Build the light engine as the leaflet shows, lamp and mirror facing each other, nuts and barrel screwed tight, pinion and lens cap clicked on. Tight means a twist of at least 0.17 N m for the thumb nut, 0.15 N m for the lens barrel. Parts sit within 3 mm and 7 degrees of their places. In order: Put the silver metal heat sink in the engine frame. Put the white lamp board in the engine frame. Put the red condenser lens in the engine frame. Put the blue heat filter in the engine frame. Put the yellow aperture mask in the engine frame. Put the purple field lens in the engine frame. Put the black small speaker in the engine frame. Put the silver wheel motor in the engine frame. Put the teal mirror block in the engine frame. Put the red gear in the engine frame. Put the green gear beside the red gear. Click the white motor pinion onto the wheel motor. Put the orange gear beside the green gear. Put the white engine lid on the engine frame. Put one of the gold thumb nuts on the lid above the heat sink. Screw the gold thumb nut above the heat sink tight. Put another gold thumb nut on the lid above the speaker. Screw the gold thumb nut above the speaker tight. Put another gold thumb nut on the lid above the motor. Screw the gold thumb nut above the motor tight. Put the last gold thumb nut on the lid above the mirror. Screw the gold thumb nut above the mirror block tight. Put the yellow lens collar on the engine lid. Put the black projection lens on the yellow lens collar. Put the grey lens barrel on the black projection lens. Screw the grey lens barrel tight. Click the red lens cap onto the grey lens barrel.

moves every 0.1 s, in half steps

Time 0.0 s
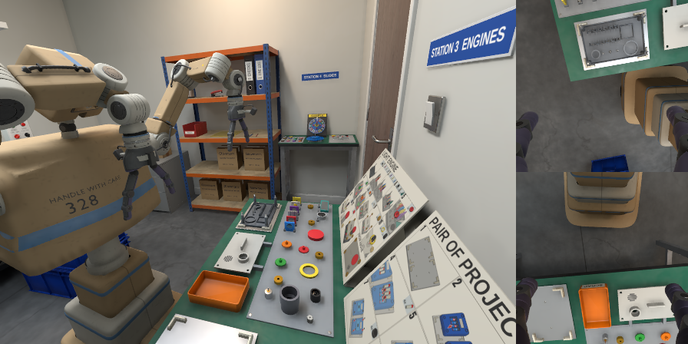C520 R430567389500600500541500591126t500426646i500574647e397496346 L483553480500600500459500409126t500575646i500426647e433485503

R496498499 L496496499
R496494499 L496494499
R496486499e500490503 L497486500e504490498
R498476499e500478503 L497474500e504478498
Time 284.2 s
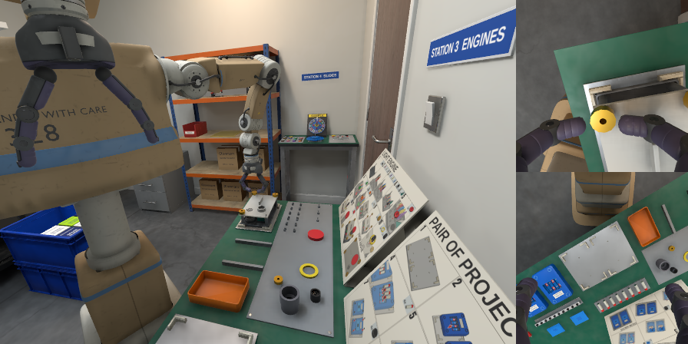C520 R448516329500600500576500565126t500426646i500574647e399445306 L494610485499600500594500467029t500523630i500478630e510488472

L497498500501384498500
L497496497500386500500
L498496499500386500500
L498496499500384500500
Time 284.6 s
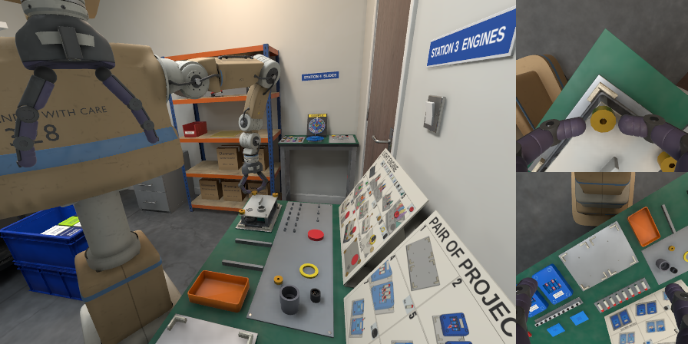C520 R448515329500600500576500565126t500426646i500574647e399445306 L493610485500600500592500539029t500523630i500478630e510488472

L497498500500386500500
L497498500500386500500
L498498499500386500500
L498496499500384500500
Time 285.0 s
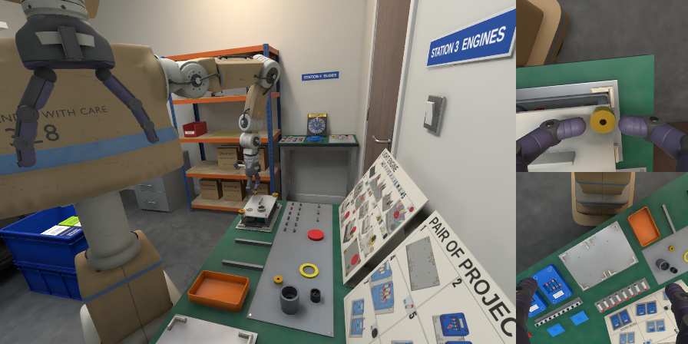C520 R448515329500600500576500565126t500426646i500574647e399445306 L494610485499600500523500597029t500523630i500478630e510488472

L497496500500386500500
L499498502501384498500
L500498500501386498500
L498498499500386500500
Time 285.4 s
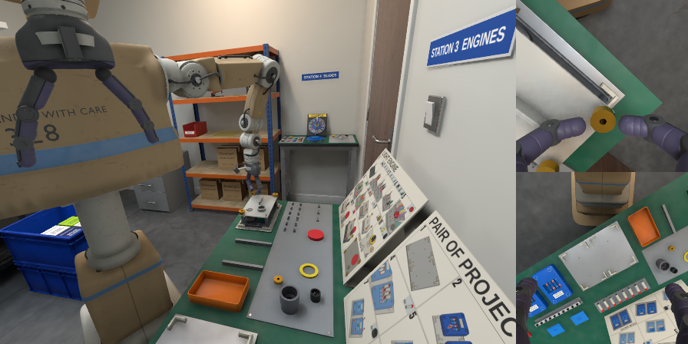C520 R448515329500600500576500565126t500426646i500574647e399445306 L494610485500600501444499583029t500523630i500478630e510488473

L497496500500386500500
L497496503500384500500
L497498503501384498500
L499498502501386498500
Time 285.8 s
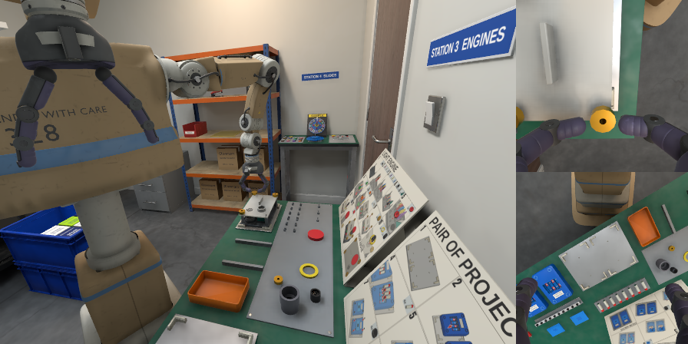C520 R448515329500600500576500565126t500426646i500574647e399445306 L494610485499600501401499515029t500523630i500478630e509487473

L497498500498384499500e495496506
L497496500498392499500
L497498500500432500500
L496498502500472500500
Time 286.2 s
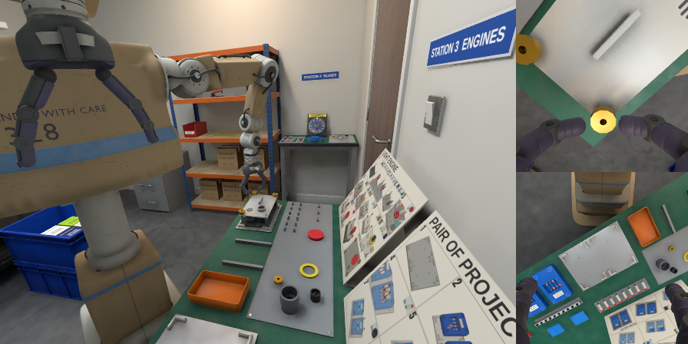C520 R448516329500600500576500565126t500426646i500574647e399444306 L494610485499600500415499447029t500523630i500478630e508487474

hold
L497496500
Lt500494500i500505500
L497496500500502500500
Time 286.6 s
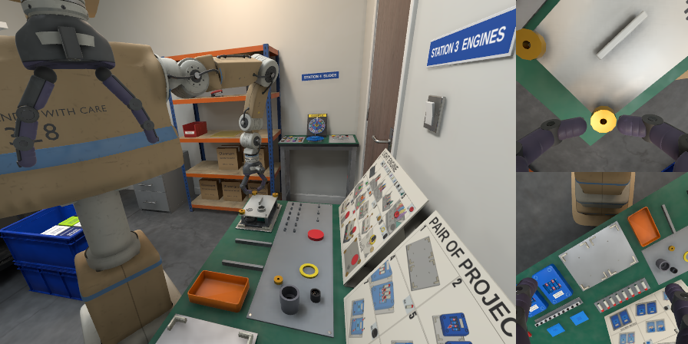C520 R448516329500600500576500565126t500426646i500574647e399444306 L494610485499600500417499445023t500520630i500480630e508487474

L496498499500504500500i500505500
L497498500501504498500t500502500i500505500
L497498500501510498500i500505500
L498498499500542500500t500501499i500502499
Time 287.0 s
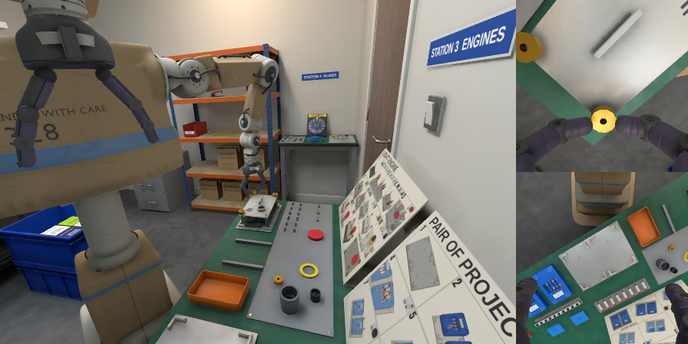C520 R448515329500600500576500565126t500426646i500574647e399444306 L494610485500600501413500451019t500520630i500484631e508487474

L497498497500580500500t500496498i500505497
L497496497500600500500t500493497i500509495
L496496499500606500500t500493497i500510495
L497496500500608500500t500492497i500512494
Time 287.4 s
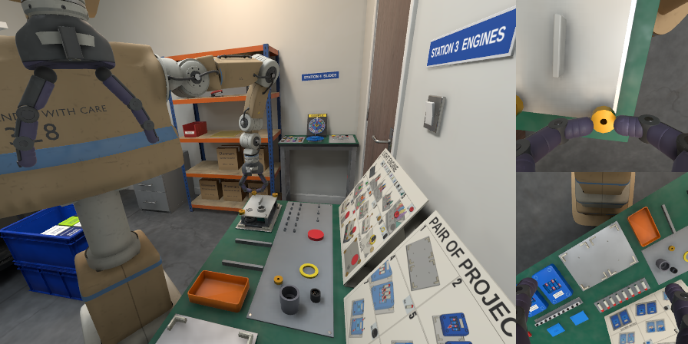C520 R448515329500600500576500565126t500426646i500574647e399444306 L494610485500600500402500520017t500519630i500485630e509487473

L497496500500608500500t500492496
L497496500500608500500i500513493
L497498500500608500500t500492496
L497498500500610500500
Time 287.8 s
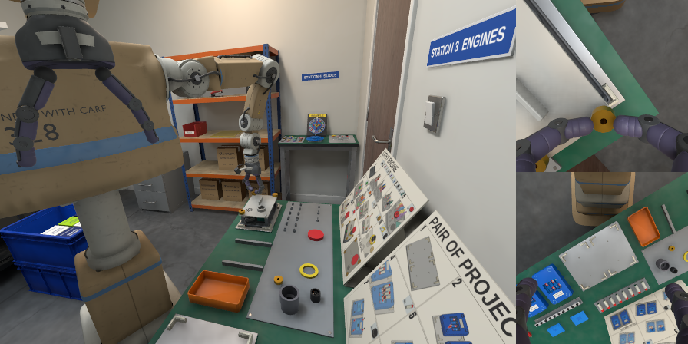C520 R448515329500600500576500565126t500426646i500574647e399444306 L494610484500600500444500583017t500518630i500485631e509488473

L497496500500608500500
L497498500500610500500
L497498500500610500500
L497496500500606500500
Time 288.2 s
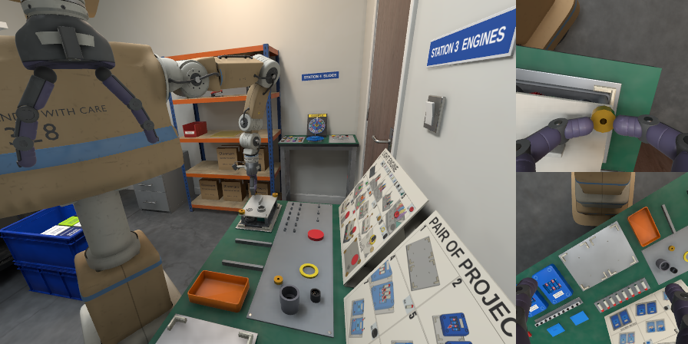C520 R448515329500600500576500565126t500426646i500574647e399444306 L494610484500600500520500598017t500518630i500485631e510488473

L496496502500610500500
L496498502500608500500
L496498502500608500500
L496496502500610500500
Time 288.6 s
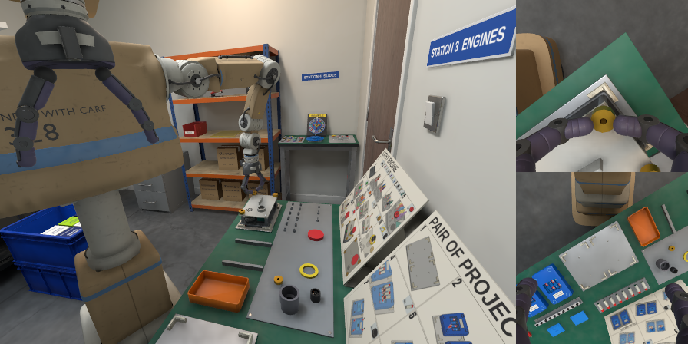C520 R448516329500600500576500565126t500426646i500574647e399444306 L493610485500600500583500555017t500518630i500485631e510488472

L496496502500608500500
L496498502500606500500
L497496500500608500500
L497496500500608500500
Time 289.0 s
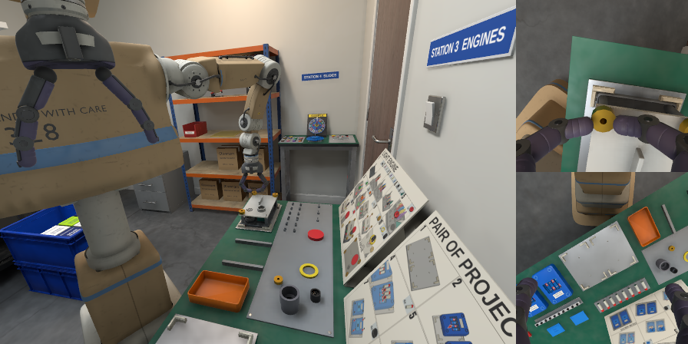C520 R448516329500600500576500565126t500426646i500574647e399444306 L493610485499600500598501480017t500518630i500485631e510488472

L499496502500608500500
L499496502500608500500
L499496502500608500500
L499496502500610500500
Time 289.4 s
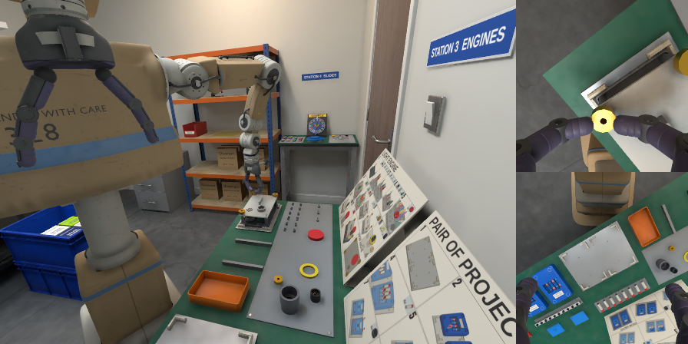C520 R448515329500600500576500565126t500426646i500574647e399444306 L493610485499600501557501418017t500518630i500485631e511489472

L497496500497610500500
L498496499497610500500
L498496499500608500500
L498496499501610498500
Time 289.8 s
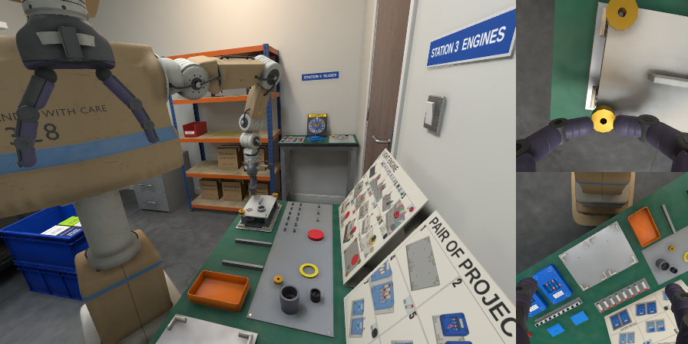C520 R448515329500600500576500565126t500426646i500574647e399444306 L494610485499600501481500402017t500518630i500485631e511489471

L498496499500600500500
L497496500500564500500
hold
hold
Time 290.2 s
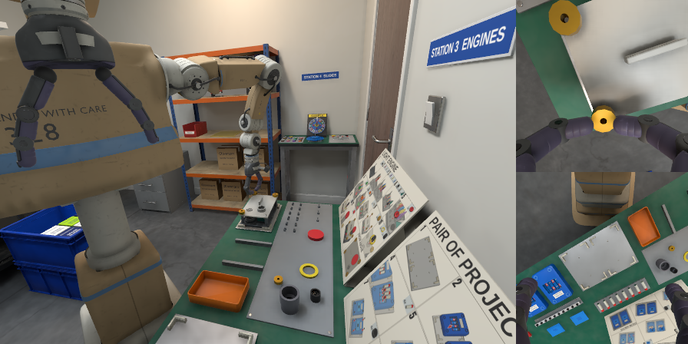C520 R448516329500600500576500565126t500426646i500574647e399444306 L494610485500600501446500416017t500518630i500485631e511489471

hold
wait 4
Lt500496498i500507497
L497496500500492500500t500501500i500501500
L496496502500456500500t500502500i500498500
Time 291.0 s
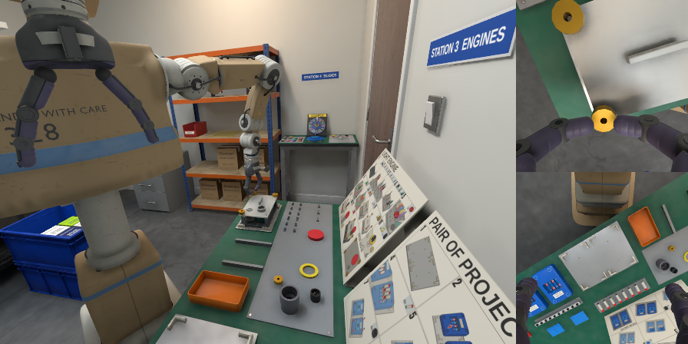C520 R448515329500600500576500565126t500426646i500574647e399444306 L494610485499600501450500413017t500519630i500485631e511489471

L496496502498418499500t500504500i500495500
L497496500498396499500t500504500i500495500
L496498499500392500500t500502500i500496500
L496498499500394500500
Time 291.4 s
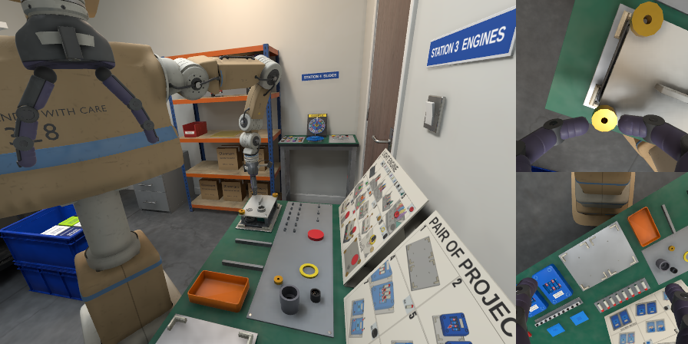C520 R448515329500600500576500565126t500426646i500574647e399444306 L493610485499600500521500402026t500523630i500480631e511489471

L496498499500392500500t500499500
L498496499500392500500
Re502500507 L498496499500392500500e495496506
L497496500502390501500
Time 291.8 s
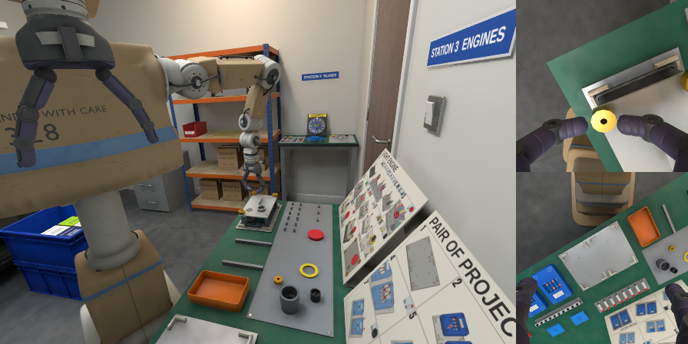C520 R448516329500600500576500565126t500426646i500574647e399444306 L493610485499600500584500446026t500522630i500479631e510488472

L496498499502394501500
L496498499501394498500
L496498499501392498500
L498496499500392500500
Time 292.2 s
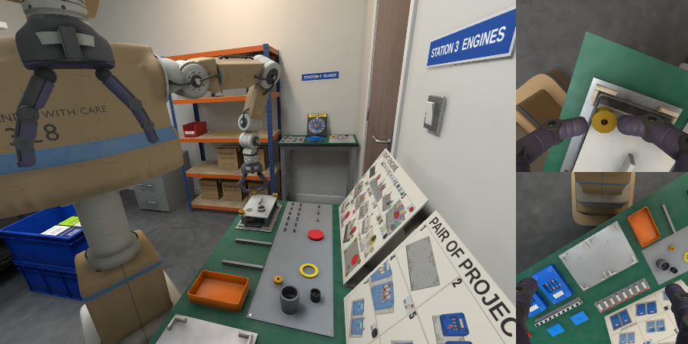C520 R448515329500600500576500565126t500426646i500574647e399444306 L493610485500600500598500520026t500522630i500479631e510488472

L498496499500390500500
L498498499500390500500
L497498500500392500500
L497496500500390500500
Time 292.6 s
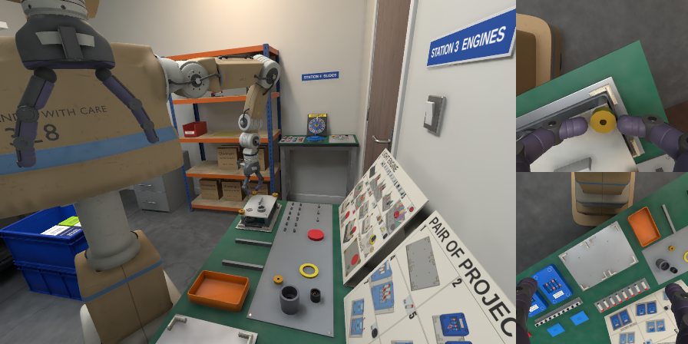C520 R448516329500600500576500565126t500426646i500574647e399444306 L493610485500600500555500584026t500522630i500479631e510488472

L498496499500394500500
L500498500500392500500
L500498500500392500500
L497498500500390500500
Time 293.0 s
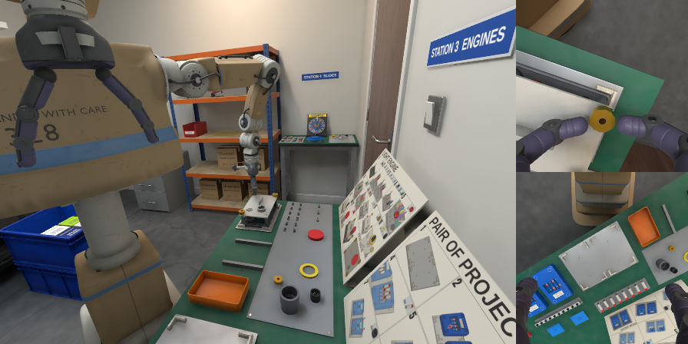C520 R448516329500600500576500565126t500426646i500574647e399444306 L494610485500600500479500598026t500522630i500479631e510488473

L497496500500390500500
L499496502500392500500
L499496502500392500500
L499498502500394500500
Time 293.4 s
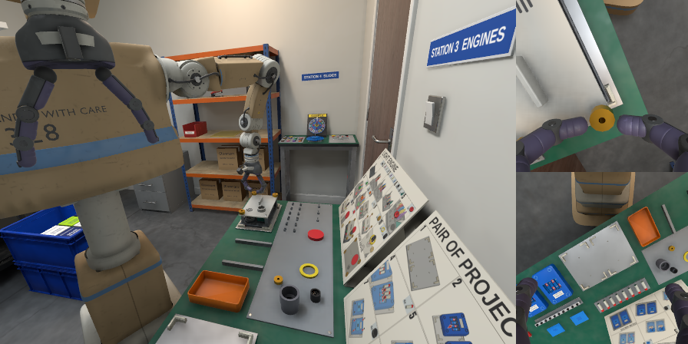C520 R448515329500600500576500565126t500426646i500574647e399444306 L494610485500600500417500555026t500522630i500479631e509488473

L497498500500394500500
L497498500500392500500
L497496500500392500500e496498505
L499496502501392498500
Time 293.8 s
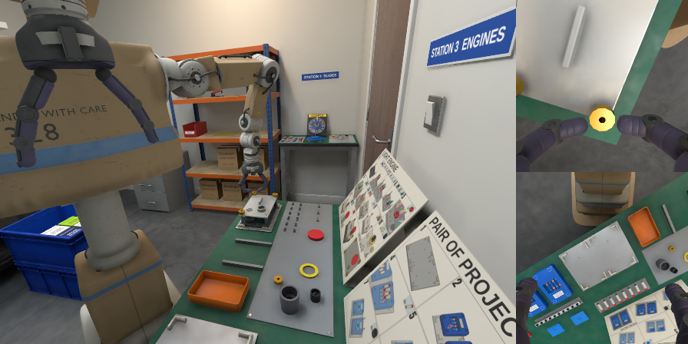C520 R448515329500600500576500565126t500426646i500574647e399444306 L494610485500600500402500481026t500522630i500479631e509487473

L497498500501396498500
L494498500500434500500
L497496500500476500500
hold
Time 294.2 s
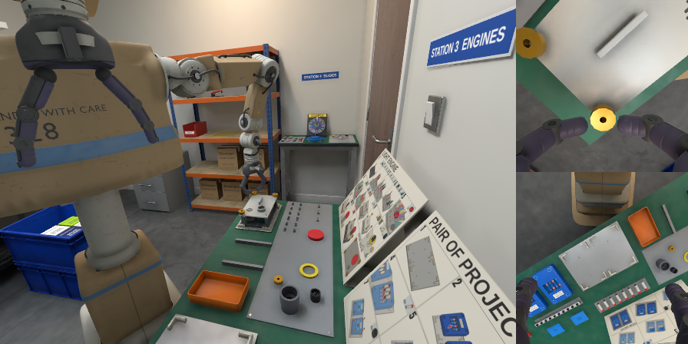C520 R448516329500600500576500565126t500426646i500574647e399444306 L494610485500600500417500444026t500522630i500479631e509487473

L497498500
Lt500495500i500505500
L497498500500502500500
L498496499500504500500t500495500i500505500
Lt500501500i500506500
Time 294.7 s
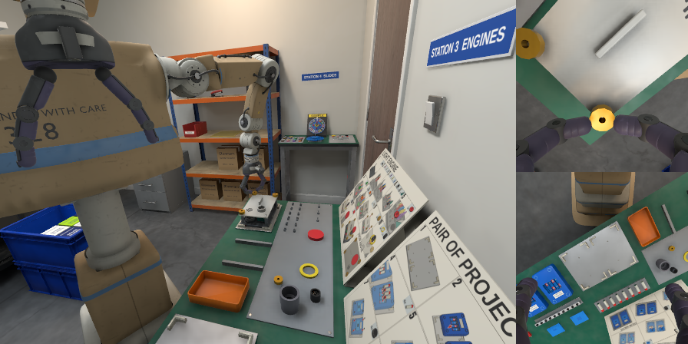C520 R448515329500600500576500565126t500426646i500574647e399444306 L494610485500600500416500445019t500518631i500483631e509487473

L498498499500510500500t500500498i500504498
L498498499500544500500t500496497i500508495
L496498499500580500500t500492496i500511493
L496498499500600500500t500492496i500512493
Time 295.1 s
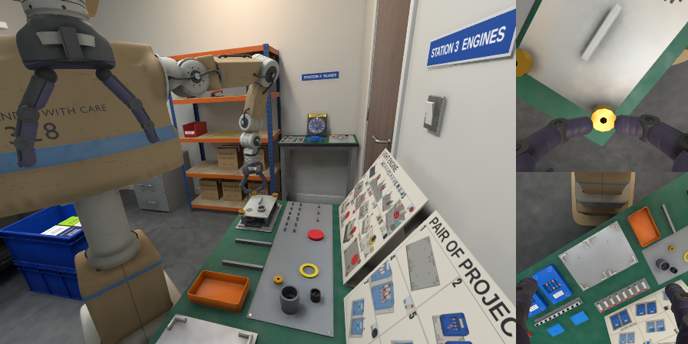C520 R448516329500600500576500565126t500426646i500574647e399444306 L494610485500600501407500464018t500519630i500484631e509487473

L496498499500606500500t500491496i500513493
L496498499499608502500
L496498499499608502500
L496498499500610500500i500514492
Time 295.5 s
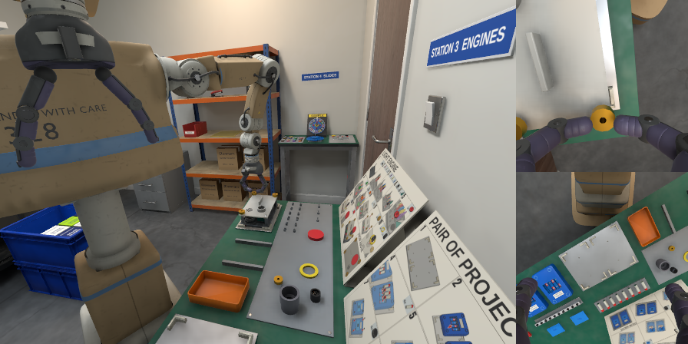C520 R448515329500600500576500565126t500426646i500574647e399444306 L494610485499600500412499547018t500519630i500484631e509487473

L496498499498608499500
L496498499498606499500
L496498499500608500500
L496498499500608500500
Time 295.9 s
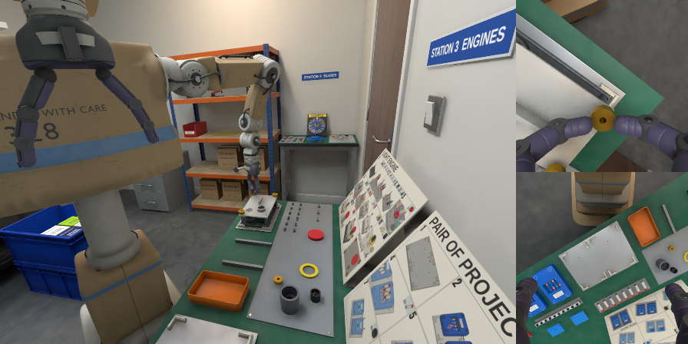C520 R448515329500600500576500565126t500426646i500574647e399444306 L494610484500600500470500595018t500519630i500484631e510488473

L496498499500610500500
L494498500500608500500
L496498502500608500500
L496498502500610500500
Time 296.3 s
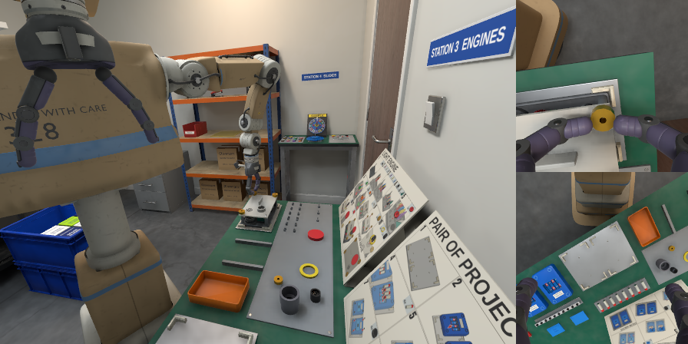C520 R448516329500600500576500565126t500426646i500574647e399444306 L494610484499600500547500588018t500519630i500484631e510488472

L496498502500608500500
L496498502500608500500
L496498502500610500500
L497498503498610499500
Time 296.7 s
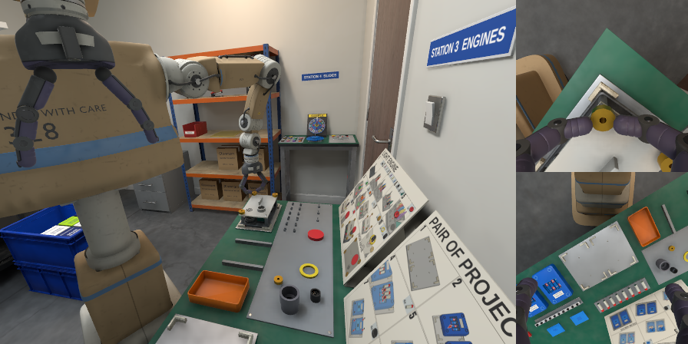C520 R448515329500600500576500565126t500426646i500574647e399444306 L493610484499600501596500530018t500519630i500484631e510488472

L497498503498608499500
L497498503500606500500
L497498503500608500500
L499498502500608500500
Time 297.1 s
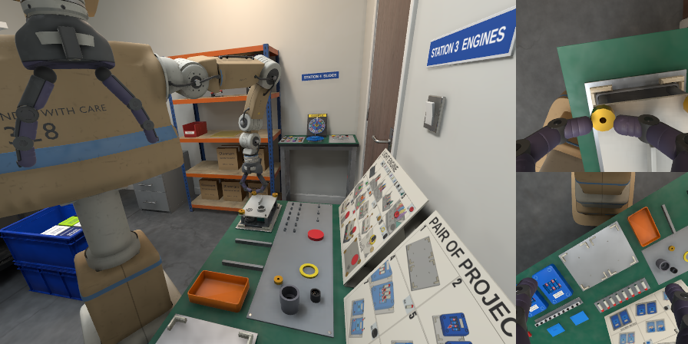C520 R448515329500600500576500565126t500426646i500574647e399444306 L493610485499600500588501453018t500519630i500484631e511489472

L499498502500608500500
L499498502500610500500
L499498502500610500500
L500498500500608500500
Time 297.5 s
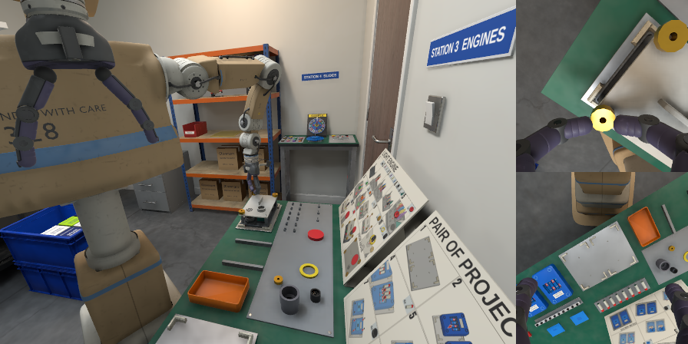C520 R448515329500600500576500565126t500426646i500574647e399444306 L493610485499600501529501404018t500519630i500484631e511489471

L500498500500606500500
L500498500500610500500
L498498499498602499500
L498498499500566500500
